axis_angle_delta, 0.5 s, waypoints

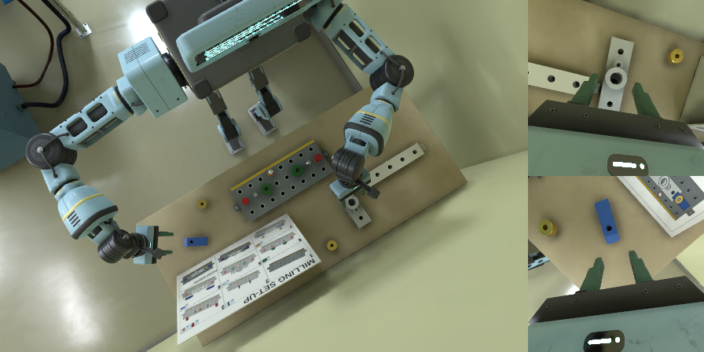R 443 -489 49, 23 36 -91, 84 -54 0, 46. L 625 90 73, 46 2 -89, 4 -100 0, 62. Base. Camera 558 -179 1199, -12 6 -99, 52 86 -2

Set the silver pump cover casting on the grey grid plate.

right position: 0.0 0.0 0.0
left position: 1.0 -0.2 -3.5; rotation: 0.35 0.89 -0.28 0.1
base: 0.0 0.0 0.0
